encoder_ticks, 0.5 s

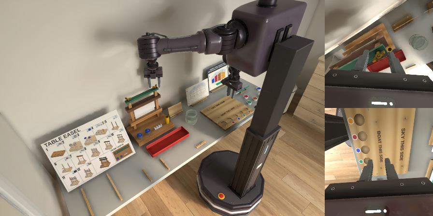R joints 74 13 -131 119 -57 -35 -78, 193 -73 932, 0 -2 -100, 100 0 0, 28. L joints 93 64 -111 98 -71 -2 89, 457 351 1064, 0 1 -100, -58 -82 -1, 46. Torso joints 941. Base. Camera -463 873 1797, 64 -39 -66, -57 -82 -7
2884,2199,556,3403,1401,1653,1158,28,3104,2776,781,3168,1239,2024,3059,46,941,0,0,2048

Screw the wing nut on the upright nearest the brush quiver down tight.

2884,2199,556,3403,1400,1653,1158,28,3074,2781,822,3166,1224,2013,3559,46,941,0,0,2048
